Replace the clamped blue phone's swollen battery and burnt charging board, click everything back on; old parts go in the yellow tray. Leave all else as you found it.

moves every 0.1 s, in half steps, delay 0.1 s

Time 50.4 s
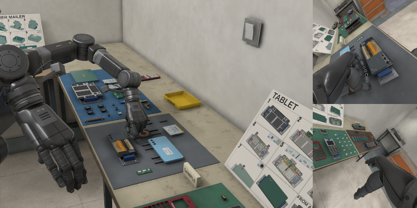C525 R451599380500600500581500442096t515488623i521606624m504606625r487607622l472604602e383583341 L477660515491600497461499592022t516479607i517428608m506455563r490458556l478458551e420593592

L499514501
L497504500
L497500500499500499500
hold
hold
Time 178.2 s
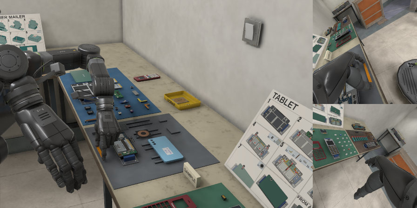C525 R450599380500600500581500442096t515488623i521606624m504606625r487607622l472604602e383584341 L452655487484598493460500592048t515496625i515409625m507456565r490459557l479460552e426602587

Lm500499498r499499499l500499499
L499498501
hold
L499494501r500498499l500499499
L503480503
L512466505
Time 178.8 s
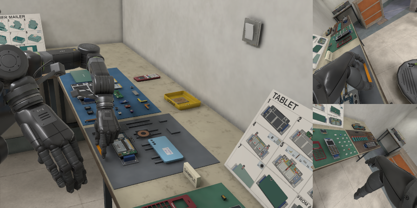C525 R450599380500600500581500442096t515488623i521606624m504606625r487607622l472604602e383584341 L452654487484598493460500592048t515496625i515409625m507455563r490458556l478459551e426601587

L535464516499500499500
L556472525
L570482530497502500500
L566494529
L549508521
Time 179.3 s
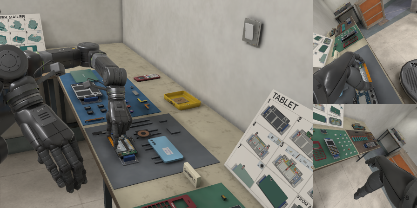C525 R450599380500600500581500442096t515488623i521606624m504606625r487607622l472604602e383584341 L463647492484598492461501592048t515496625i515409625m507455563r490457556l478458551e426599587

L526516513
L509514505
hold
hold
hold
L499502501e503494497
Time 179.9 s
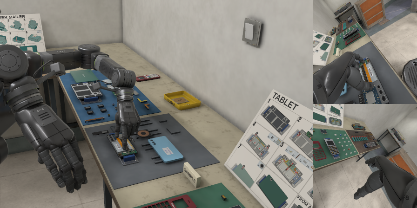C525 R450599380500600500581500442096t515488623i521606624m504606625r487607622l472604602e383584341 L469650494484598492461501592048t515496625i515409625m507455563r490457556l478458551e427601586

L499506501
L500508500
L497508500
L497508500
L499508501
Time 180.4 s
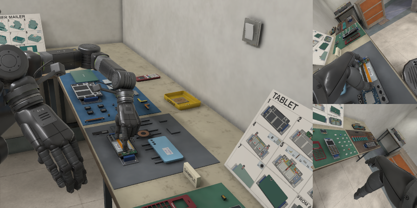C525 R451599380500600500581500442096t515488623i521606624m504606625r487607622l472604602e383584341 L469652494484598492461501592048t515496625i515409625m507455563r490457556l478458551e427601586

L499510501
L499512501
L497512500501500501500
hold
L497504503
